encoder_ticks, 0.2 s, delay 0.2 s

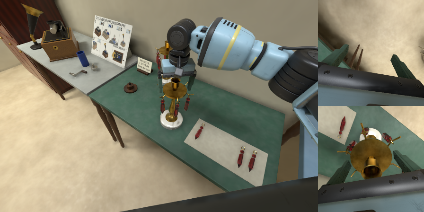R joints 112 25 -85 77 88 -94 53, 583 -139 223, 1 1 -100, 2 100 1, 110. L joints 136 78 -93 113 -78 106 -143, 399 421 328, 0 0 -100, 0 100 0, 110. Torso joints 437. Base. Camera 175 -12 586, 66 -10 -75, -15 -99 0
3323,2330,1086,2925,3044,979,2656,110,3591,2937,993,3334,1161,3251,416,110,437,0,0,2048

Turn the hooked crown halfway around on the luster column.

3323,2329,1087,2925,3044,979,2645,90,3591,2937,993,3334,1161,3251,417,110,437,0,0,2048
